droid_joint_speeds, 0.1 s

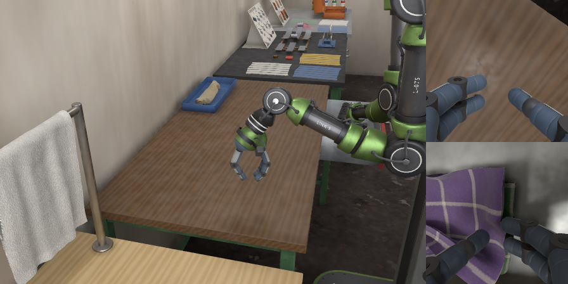R joints 62 -21 86 -62 -26 -105, 175 -528 732, 0 -28 -96, -1 96 -28, 12, tips 0 -16 145, 12 13 146, -12 13 146. L joints -5 -11 123 -19 -77 -152, 441 224 963, 0 0 -100, 91 42 0, 22, tips 0 20 145, 12 -19 146, -12 -19 147. Torso joints 723. Base. Camera 224 1233 1585, 28 -85 -45, -96 -30 -3

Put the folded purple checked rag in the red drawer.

[0.00, 0.00, 0.00, 0.00, 0.00, 0.00, 0.79, 0.000, 0.000, 0.000, 0.000, 0.000, 0.000, 0.000, 0.000, 0.000, 0.00, 0.00, 0.00, 0.00, 0.00, 0.00, 0.82, 0.000, 0.000, 0.000, 0.000, 0.000, 0.000, 0.000, 0.000, 0.000, 0.000, 0.000, 0.000, 0.00]
